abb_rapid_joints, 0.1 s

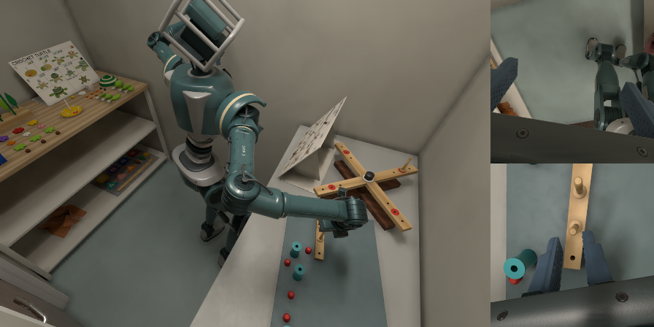R joints 87 133 -100 97 -70 79 -97, 113 -601 133, 18 27 -95, 83 -56 0, 23. L joints 154 85 -119 125 -65 115 -136, 284 362 351, 1 0 -100, -1 -100 0, 110. Torso joints 431. Base. Camera -358 -762 865, 43 56 -71, 79 -61 0
T_ROB_R: MoveAbsJ [86.6,133.3,-100.0,97.3,-69.8,78.9,-96.6], vmax, fine, tool0;
T_ROB_R: g_MoveTo 22.7;
T_ROB_L: MoveAbsJ [154.2,84.7,-119.0,124.8,-64.6,115.0,-136.2], vmax, fine, tool0;
T_ROB_L: g_MoveTo 110.0;
Set_torso [431.4];
Set_base [0.0,0.0,0.0];

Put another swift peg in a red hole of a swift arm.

T_ROB_R: MoveAbsJ [86.7,133.4,-99.5,97.6,-70.0,79.3,-96.2], vmax, fine, tool0;
T_ROB_L: MoveAbsJ [154.5,84.3,-118.8,124.3,-64.2,115.3,-136.2], vmax, fine, tool0;
Set_torso [428.0];
Set_base [0.0,0.1,0.0];
